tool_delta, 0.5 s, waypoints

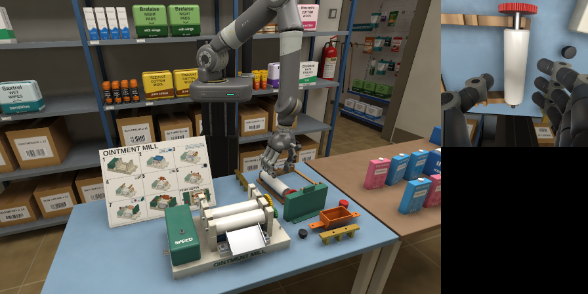R 237 546 916, -7 100 -3, -91 -7 -40, 63, tips 0 -44 176, 30 42 178, 0 42 178, -30 42 178. Base. Camera 664, -1 43 90, 100 3 0

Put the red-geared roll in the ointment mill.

R500502529500500500493t500503500i500498500m500497500r500498500
